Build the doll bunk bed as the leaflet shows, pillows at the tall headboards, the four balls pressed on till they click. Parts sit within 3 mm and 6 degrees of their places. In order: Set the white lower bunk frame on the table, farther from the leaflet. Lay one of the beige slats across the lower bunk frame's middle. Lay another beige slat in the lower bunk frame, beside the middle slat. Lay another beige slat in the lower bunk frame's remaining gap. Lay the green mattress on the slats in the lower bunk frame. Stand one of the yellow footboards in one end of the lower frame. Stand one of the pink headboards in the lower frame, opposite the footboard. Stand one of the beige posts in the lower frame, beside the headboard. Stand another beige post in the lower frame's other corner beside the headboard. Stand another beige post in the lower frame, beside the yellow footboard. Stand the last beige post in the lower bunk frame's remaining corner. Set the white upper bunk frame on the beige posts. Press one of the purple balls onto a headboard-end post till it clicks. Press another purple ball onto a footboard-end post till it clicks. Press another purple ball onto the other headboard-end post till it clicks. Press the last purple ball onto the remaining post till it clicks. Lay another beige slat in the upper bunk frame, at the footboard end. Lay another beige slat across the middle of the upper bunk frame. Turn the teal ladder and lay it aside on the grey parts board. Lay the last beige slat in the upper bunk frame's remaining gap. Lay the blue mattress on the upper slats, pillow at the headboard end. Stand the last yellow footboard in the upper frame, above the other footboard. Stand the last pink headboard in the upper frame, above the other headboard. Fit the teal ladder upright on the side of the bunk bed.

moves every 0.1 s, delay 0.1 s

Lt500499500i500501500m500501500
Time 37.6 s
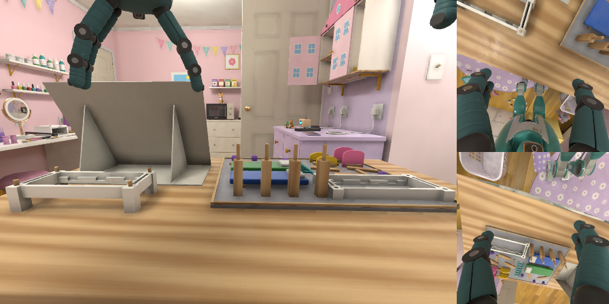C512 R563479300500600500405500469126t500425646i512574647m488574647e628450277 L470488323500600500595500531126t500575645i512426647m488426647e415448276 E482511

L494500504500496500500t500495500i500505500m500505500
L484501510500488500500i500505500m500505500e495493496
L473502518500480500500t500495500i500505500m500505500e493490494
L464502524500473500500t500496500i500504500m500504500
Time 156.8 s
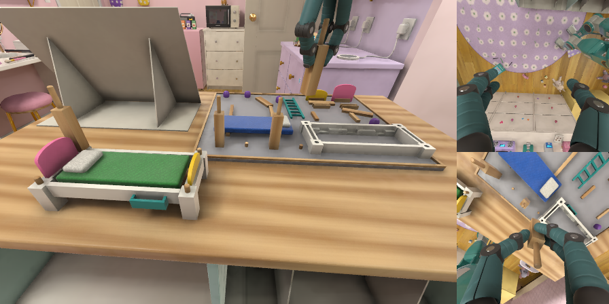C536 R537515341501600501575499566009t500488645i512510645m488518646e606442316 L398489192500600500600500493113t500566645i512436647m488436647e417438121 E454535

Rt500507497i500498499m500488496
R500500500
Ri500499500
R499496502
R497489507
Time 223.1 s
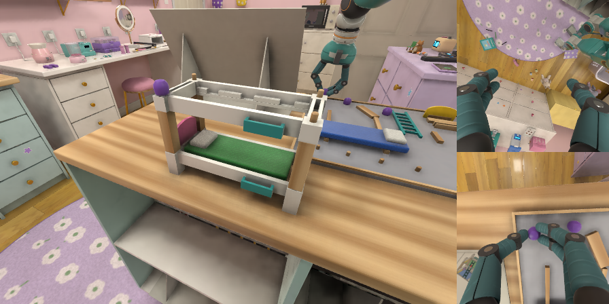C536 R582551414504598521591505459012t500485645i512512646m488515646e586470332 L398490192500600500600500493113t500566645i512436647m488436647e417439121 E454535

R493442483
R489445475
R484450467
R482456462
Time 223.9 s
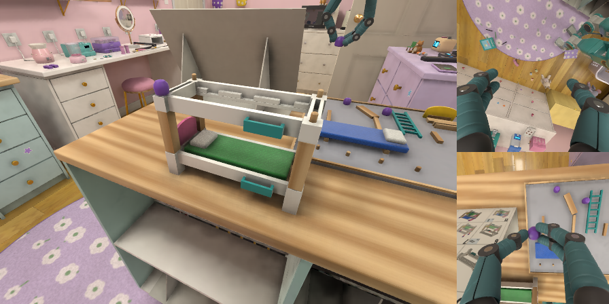C536 R570512390504597522591505460012t500485645i512513646m488515646e607443316 L398490192500600500600500493113t500566645i512436647m488436647e417439121 E454535

hold
hold
hold
hold
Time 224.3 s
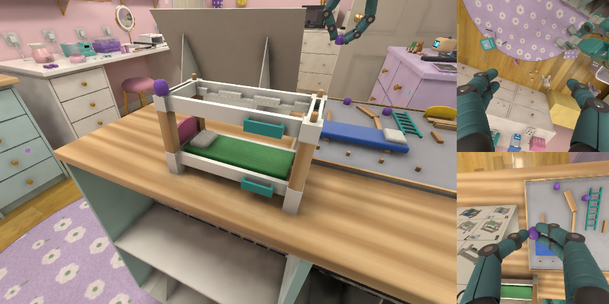C536 R570512389504598521591505460012t500485645i512513646m488515646e608442315 L398490192500600500600500493113t500566645i512436647m488436647e417439121 E454535

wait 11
R499500500
hold
hold
R491492482e499478490
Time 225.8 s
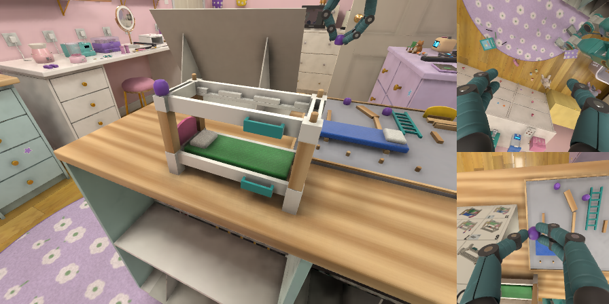C536 R570512389504598521591505460012t500485645i512513646m488515646e607442315 L398490192500600500600500493113t500566645i512436647m488436647e417439121 E454535

R482486462e497461480
R471479442
R458474425e492440466
R449484414
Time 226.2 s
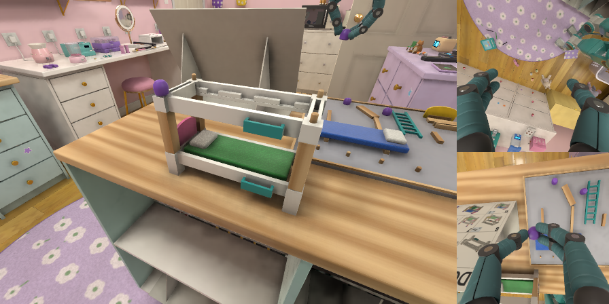C536 R568508381503597522590507457012t500485645i512513646m488515646e609437310 L398489192500600500600500493113t500566645i512436647m488436647e417439120 E454535

R457489422498498498500
R470493439
R475497447i500492498m500489496
R475500446
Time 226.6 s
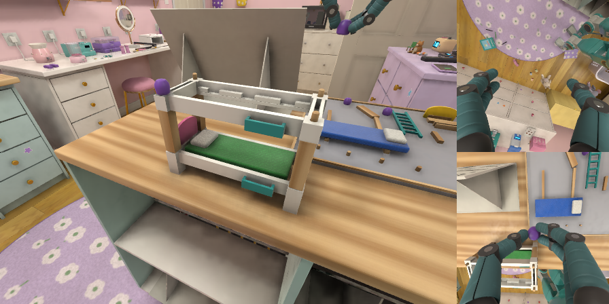C536 R550503350505598522592505460012t500485645i512513646m488515646e605419299 L398490192500600500600500493113t500566645i512436647m488436647e417438121 E454535

R474504445499500500500
R475515450
R479525458
R487528474
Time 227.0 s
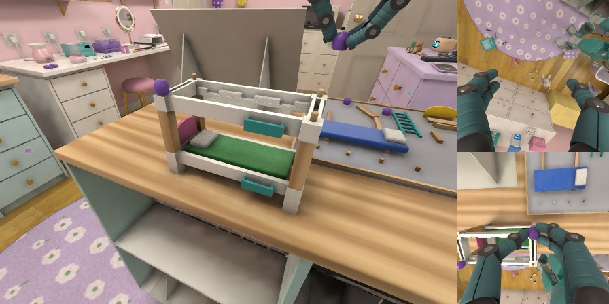C536 R539507327505598521592504460012t500485645i512513647m488515646e603417299 L398490192500600500600500493113t500566645i512436647m488436647e417439121 E454535

R494525490e496520522
R498515497e499514513
hold
hold
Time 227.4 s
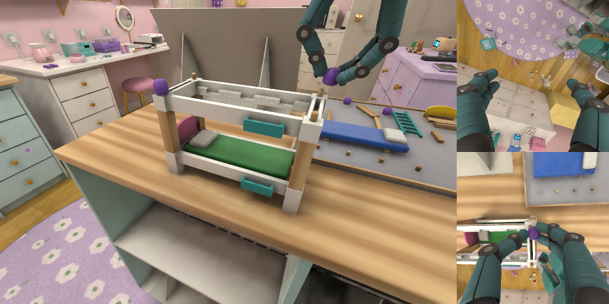C536 R536516322504598521591505460012t500485645i512513647m488515646e600424308 L398489192500600500600500493113t500566645i512436647m488436647e417438121 E454535

hold
R498495503498501498500
R496491506497501497500
R495499505498501497500
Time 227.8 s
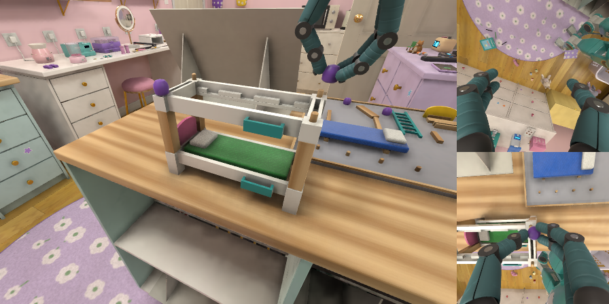C536 R536514323506598519591503459012t500485645i512513647m488515646e600424309 L398490192500600500600500493113t500566645i512436647m488436647e417439121 E454535

R496509503498501498500
R498510502
hold
R500500500500500500500
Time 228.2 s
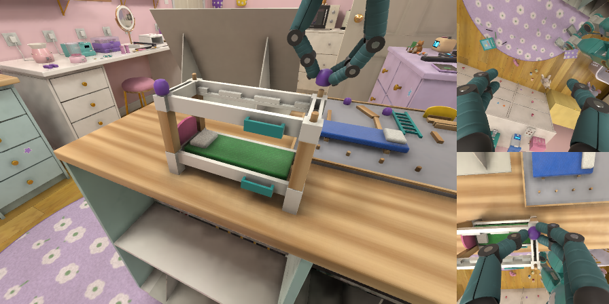C536 R535517324509598517591499458012t500485645i512513647m488514646e595422310 L398490192500600500600500493113t500566645i512436647m488436647e417439121 E454535

hold
hold
R500502500
R500504500
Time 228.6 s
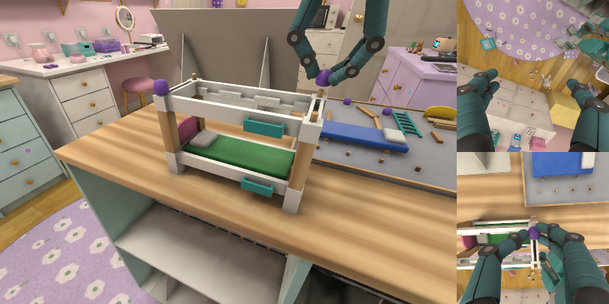C536 R535517324509598517591499458012t500485645i512513647m488514646e594422310 L398490192500600500600500493113t500566645i512436647m488436647e417439121 E454535

R500505500
R500505500
R500506500
R500507500
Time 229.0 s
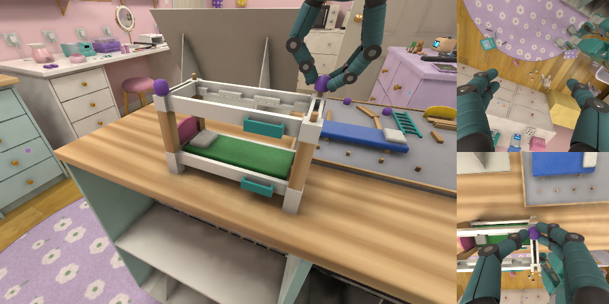C536 R535519324509598517591499458012t500485645i512513647m488514646e593422310 L398490192500600500600500493113t500566645i512436647m488436647e417439121 E454535

R500506500
R500505500
hold
hold
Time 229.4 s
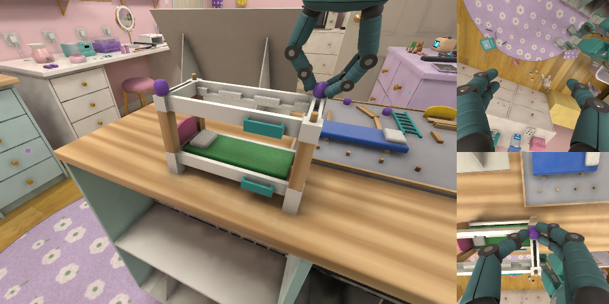C536 R535521324509598517591499458012t500485645i512513647m488514646e591421311 L398490192500600500600500493113t500566645i512436647m488436647e417439121 E454535

hold
R500499500
R500497500t500511496i500491496m500490496
hold
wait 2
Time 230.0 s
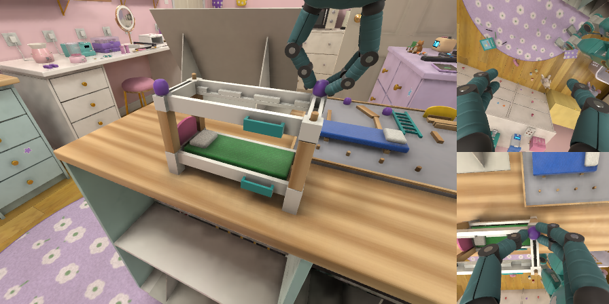C536 R535520324509598517591499458012t500485645i512512646m488514646e592421311 L398490192500600500600500493113t500566645i512436647m488436647e417439121 E454535

R500501500t500509497i500494498m500493498
R500502500t500503499i500498499m500498499
Rt500499500i500501500m500501500
Rt500498500i500502500m500502500
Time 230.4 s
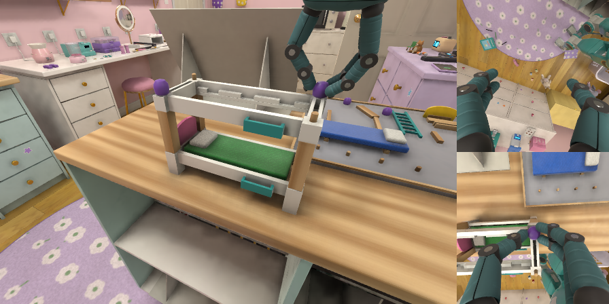C536 R535521324509598517591499458014t500484645i512513647m488515646e592421311 L398490192500600500600500493113t500566645i512436647m488436647e417439121 E454535

Rt500497500i500503500m500503500
Rt500496500i500504500m500504500
Rt500495500i500508500m500505500
Rt500497500i500506500
Ri500503500m500502500
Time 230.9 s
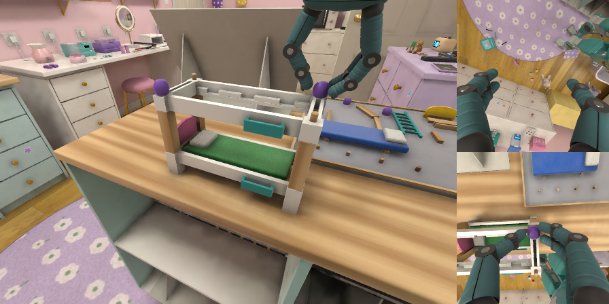C536 R535521324509598517591499458023t500479645i512518647m488519646e592421311 L398490192500600500600500493113t500566645i512436647m488436647e417439121 E454535

R501492501t500498500i500502500m500502500
R502480502501500500500
R509480511501499500500t500499500e524510494
R517489521500498499500e520502490
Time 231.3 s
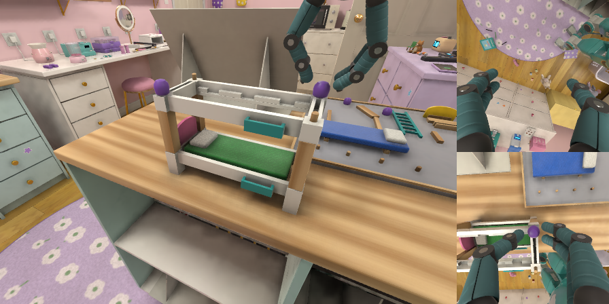C536 R535517325508598517591500458028t500477645i512522647m488522646e595422310 L398490192500600500600500493113t500566645i512436647m488436647e417439121 E454535

R522495529500497500500e510489483
R528496537501497500500e507483479
R533498543501497500500e507490484
R536500547500496500500e506496490
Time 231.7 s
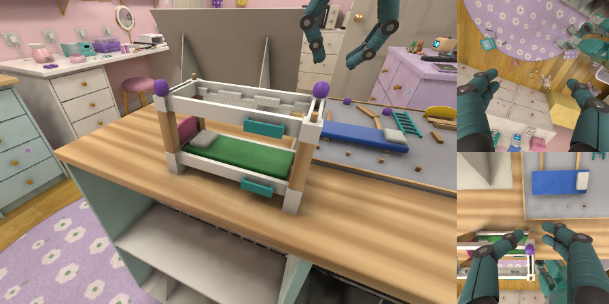C536 R542514334508598518592500461029t500476645i512522647m488523646e602420303 L398490192500600500600500493113t500566645i512436647m488436647e417439120 E454535

R538500549501495500500
R538501549501496499500
R537500549501496499500
R537503549501495499500
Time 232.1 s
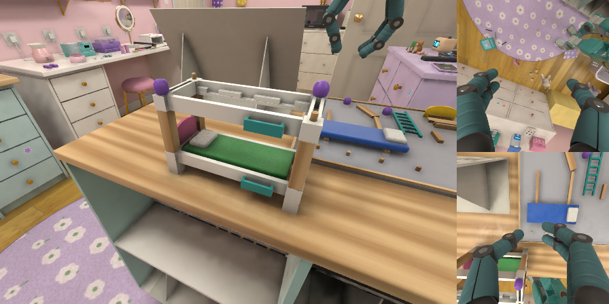C536 R561513357507598518594499467029t500476645i512522647m488523646e604420301 L398489192500600500600500493113t500566645i512436647m488436647e417438121 E454535

R537505549501495500500
R537508548501496500500
R536511548502496500500
R535517547502495499500
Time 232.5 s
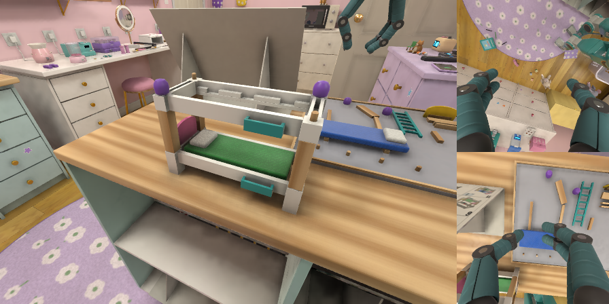C536 R575515376506598518596499473029t500476645i512522647m488523646e607429307 L398489192500600500600500493113t500566645i512436647m488436647e417438121 E454535

R534523546501495499500
R531531542501496500500
R528538538502497500500
R522546530502497499500
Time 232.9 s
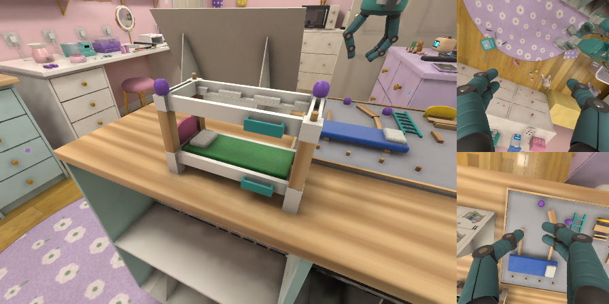C536 R592525397504598519598500480029t500476645i512522647m488523646e607447317 L398489192500600500600500493113t500566645i512436647m488436647e417438121 E454535

R515552522
R507547513501499499500
R502537506501499499500
R500522502
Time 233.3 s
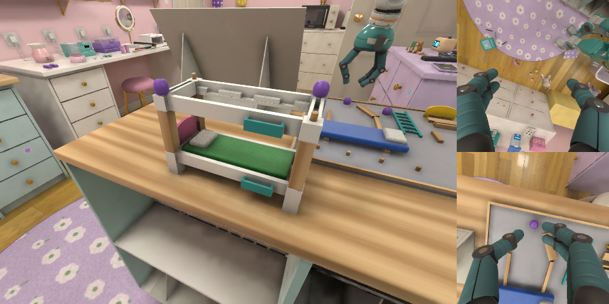C536 R600545407504598520598499483029t500476645i512522647m488523646e603467323 L398489192500600500600500493113t500566645i512436647m488436647e417438121 E454535

R500509500
hold
hold
R499508500
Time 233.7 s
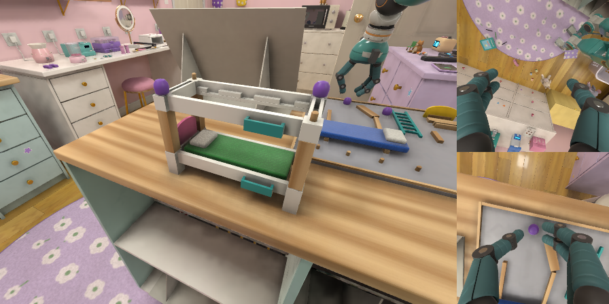C536 R600551407505598521599499483029t500476645i512522647m488523646e602471324 L398489192500600500600500493113t500566645i512436647m488436647e417438121 E454535

R499515500
R499517500
R500513501
R500508500
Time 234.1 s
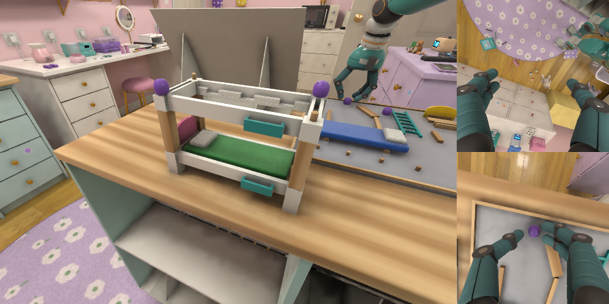C536 R600556407505598521599499483029t500476645i512522647m488523646e601474325 L398490192500600500600500493113t500566645i512436647m488436647e417438121 E454535

hold
hold
hold
Rt500505500i500494500m500496500
hold
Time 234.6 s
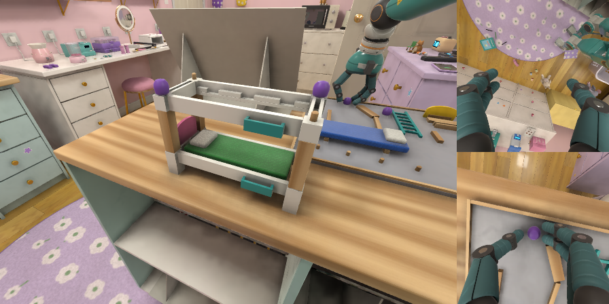C536 R600558407505598521599499483029t500476645i512522647m488523646e601476325 L398489192500600500600500493113t500566645i512436647m488436647e417438121 E454535

Rt500505500i500494500m500496500
Rt500505500i500494499m500496500
Rt500505500i500494499m500496500
Rt500505500i500495500m500496500
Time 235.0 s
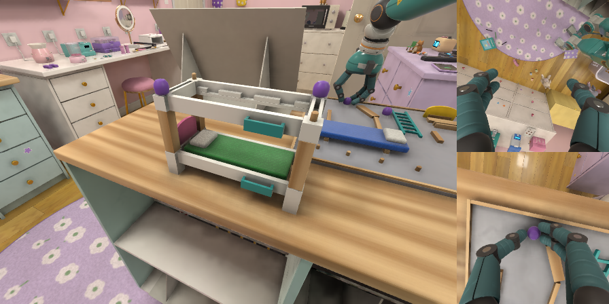C536 R600558407505598521599499483018t500482645i512516647m488518646e601476325 L398490192500600500600500493113t500566645i512436647m488436647e417438121 E454535

Rt500499500i500501500m500496500
Rt500505498i500497498m500497499
Rt500510496i500493497m500494498
hold
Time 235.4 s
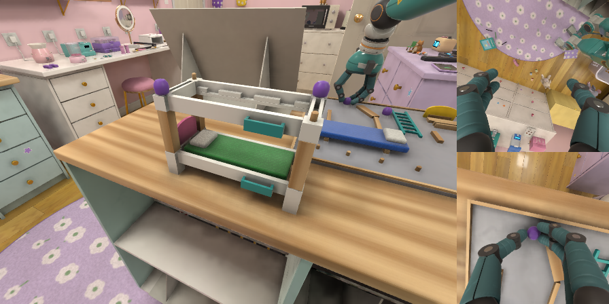C536 R600558407505598521599499483015t500483646i512515647m488516647e601476325 L398490192500600500600500493113t500566645i512436647m488436647e417438121 E454535

hold
R500488500i500493498m500494498
R500473500
R501456500i500494498
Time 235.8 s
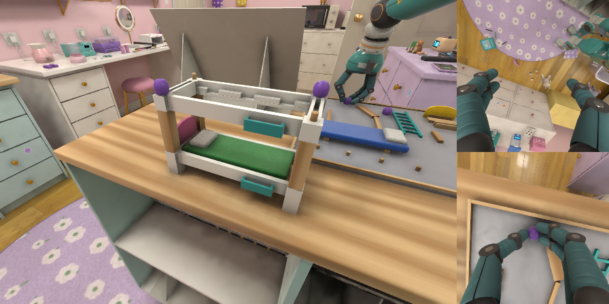C536 R600556407505598521599499483013t500485645i512513646m488516647e601474325 L398490192500600500600500493113t500566645i512436647m488436647e417438121 E454535

R500444499
R499438499
R497437498
R492438495500499500500t500510496i500493497m500493497
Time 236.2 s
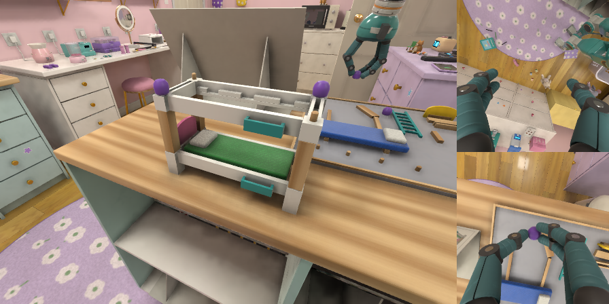C536 R599534407505598521599499483013t500485645i512513646m488516647e604461322 L398489192500600500600500493113t500566645i512436647m488436647e417438121 E454535

R485440491t500511496m500492497
R478448487
R475458485t500512495i500492497m500491497
R483477490i500491497
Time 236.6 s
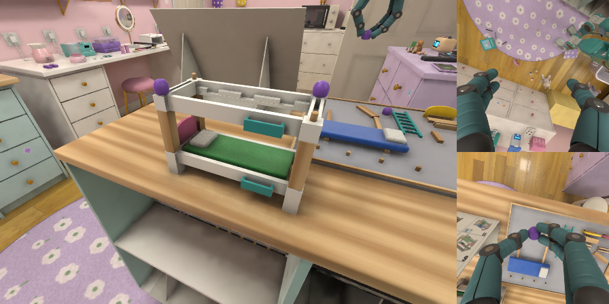C536 R593508404505597522599499484012t500485645i512513646m488515646e606447318 L398490192500600500600500493113t500566645i512436647m488436647e417438121 E454535

R494493497
hold
hold
hold
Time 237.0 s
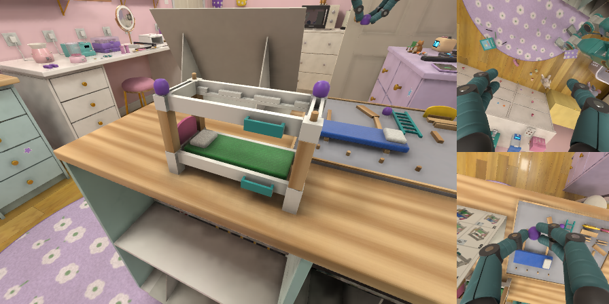C536 R589502401505598521599499484012t500485645i512513646m488515646e606445317 L398490192500600500600500493113t500566645i512436647m488436647e417438121 E454535

hold
R484489491
R466478481
R455475475
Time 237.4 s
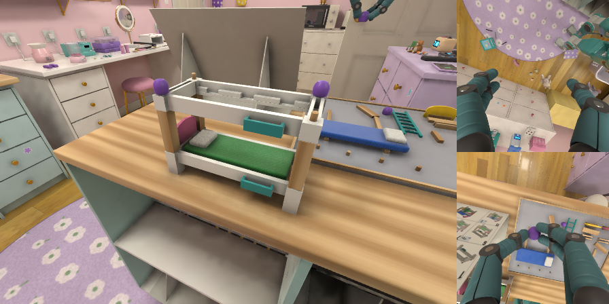C536 R584499399505598521599499484012t500485645i512513646m488515646e606444316 L398489192500600500600500493113t500566645i512436647m488436647e417438121 E454535

R450479472499500500500
R447484471
R446488471
R447492471
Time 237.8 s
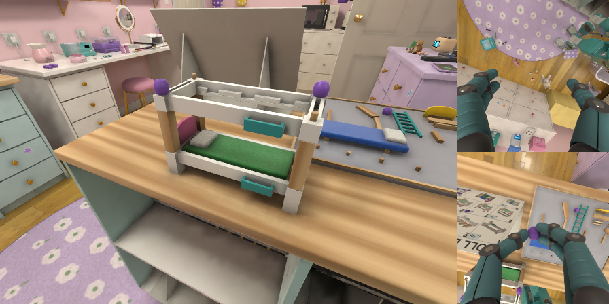C536 R562491387505598521599499484012t500485645i512513646m488515646e606442316 L398490192500600500600500493113t500566645i512436647m488436647e417438121 E454535

R446495471
R445497471
R444499471
R445500471e466515521
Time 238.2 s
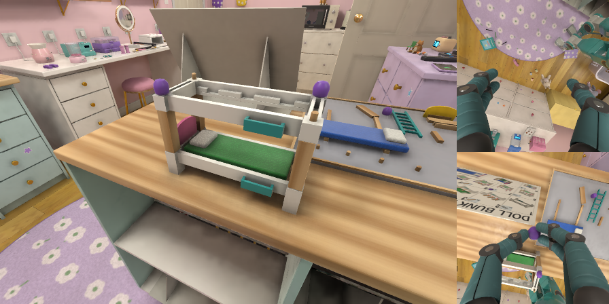C536 R538489375504598522599499483012t500485645i512513646m488515646e599451324 L398490192500600500600500493113t500566645i512436647m488436647e417438121 E454535

R445500470e464501517
R445500470e462492514
R445501470e459492512
R445504470e457492510
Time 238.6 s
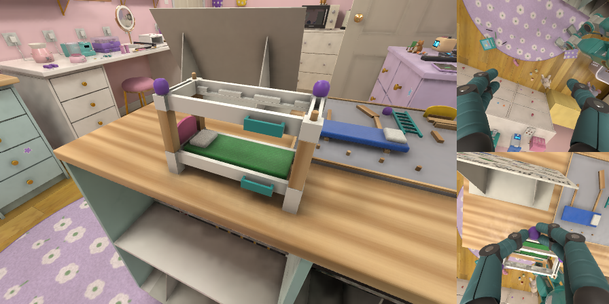C536 R514489362505598522599499483012t500486645i512513646m488515646e583454332 L398489192500600500600500493113t500566645i512436647m488436647e417438121 E454535

R447509472e456493508
R449521473e456501507
R454530476
R469542484
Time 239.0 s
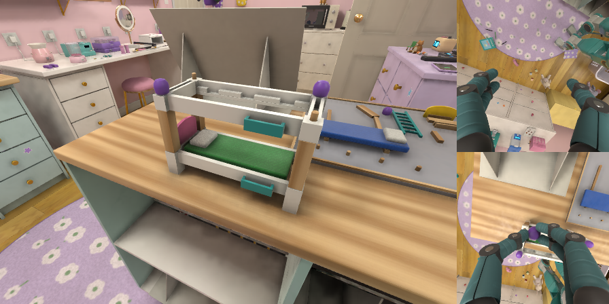C536 R494493351505598522599499484012t500486645i512513646m488515646e564452336 L398490192500600500600500493113t500566645i512436647m488436647e417438121 E454535

R485552492
R495546497
R499532500
R500516500i500492497m500490496
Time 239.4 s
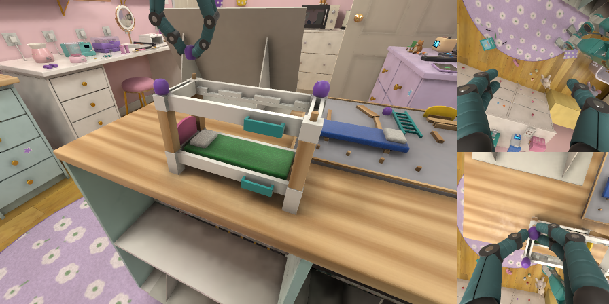C536 R485513347504598521599499484011t500486645i512513646m488515646e556461337 L398490192500600500600500493113t500566645i512436647m488436647e417438121 E454535

hold
hold
hold
R501503502498500502500
R501505503496500504500
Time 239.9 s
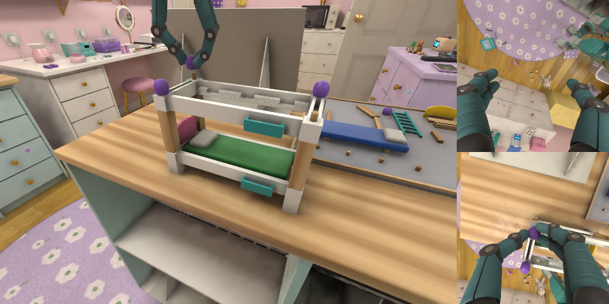C536 R485517347504598522599500484011t500486645i512513646m488515646e557463338 L398490192500600500600500493113t500566645i512436647m488436647e417438121 E454535

R501506502
R500505501499500502500
R500506500
R500507500
